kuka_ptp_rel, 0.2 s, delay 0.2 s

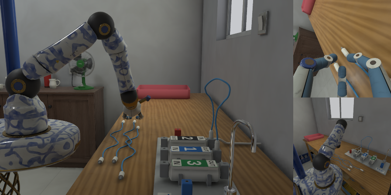R joints -11 48 27 116 104 30 15, 394 436 59, -2 83 -56, 2 -56 -83, 24, tips 0 -20 147, 17 10 147, -17 10 147. Torso joints 514. Base. Camera 548 -875 384, -7 98 -17, 100 7 -1

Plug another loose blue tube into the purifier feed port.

PTP_REL {A1 -2.22, A2 1.81, A3 -0.21, A4 -1.37, A5 4.49, A6 -0.62, A7 -3.04}
GRIP(24.2)
